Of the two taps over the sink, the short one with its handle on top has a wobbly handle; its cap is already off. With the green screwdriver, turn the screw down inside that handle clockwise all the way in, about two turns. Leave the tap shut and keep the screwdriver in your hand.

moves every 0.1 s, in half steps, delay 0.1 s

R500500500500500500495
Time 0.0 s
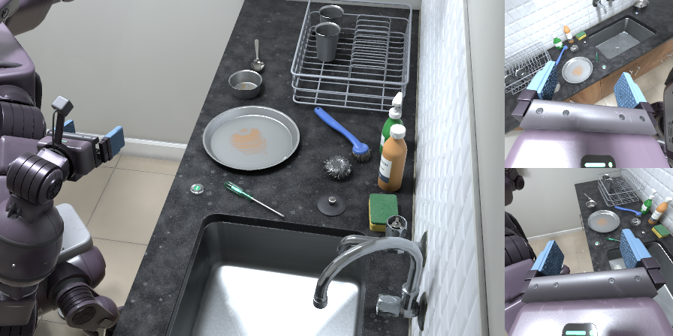C544 R423698482534525591594489467094e376768429 L397687607576530443435534432094e359735694

R504498506
R510494516496502500491
R525492536488502503500
R542494560479504506494
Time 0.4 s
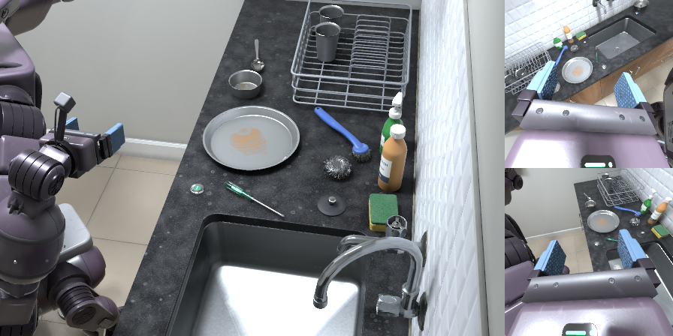C544 R425697486535528589594489467085e378765427 L397686607576530443435534432094e359735694

R560510578467504499500
R573530587453500491495
R580552583443494484500
R579566576440490482496e562404483
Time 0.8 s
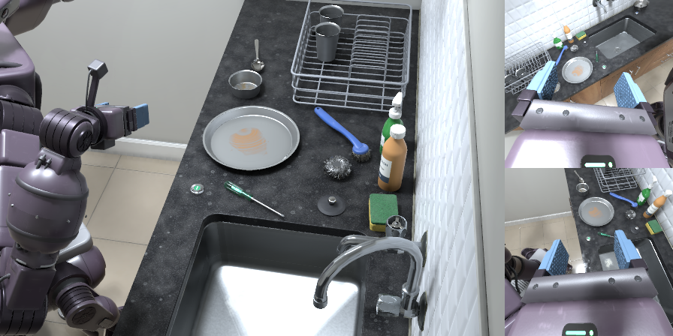C544 R441705504536555575593473475072e389747422 L397687607576531443435534432094e359735694

R573576565441486480500
R569582558440482482495
R568588553439478484500
R566592548440474486496
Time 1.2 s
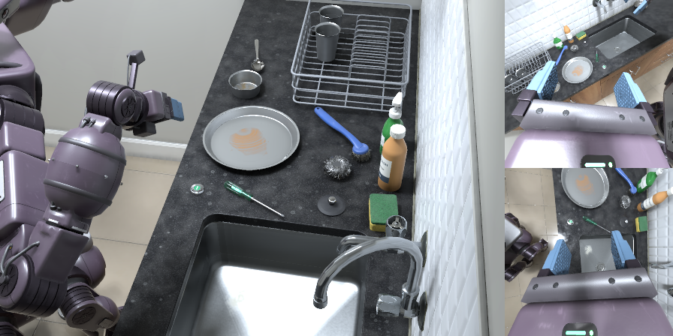C544 R453719514536575556591459497067e402729421 L397686607576531443435534432094e359735694

R562594546441472489500e575394530
R561596543442470492495
R559596542443468494500
R558598541443466499500
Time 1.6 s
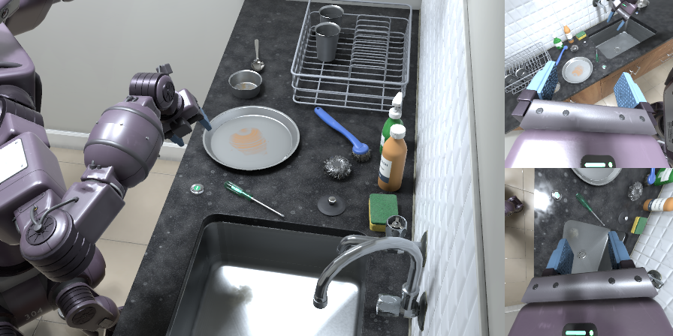C544 R465738523532590529585459533058e418708429 L397686607576530443435534432094e359735694

R556598541444466501500
R551598541446466505500
R547592541450466507500
R543588539453468510500e583424645
